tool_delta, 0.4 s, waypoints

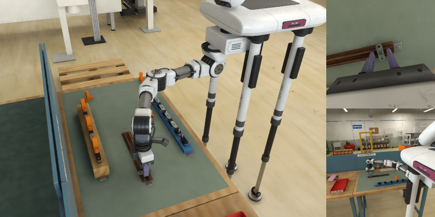R -69 849 803, 1 100 0, 37 0 -93, 34. Base. Camera 1738, 0 57 82, 100 -1 0

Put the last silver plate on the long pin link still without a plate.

R500500505500499501466 B500500500
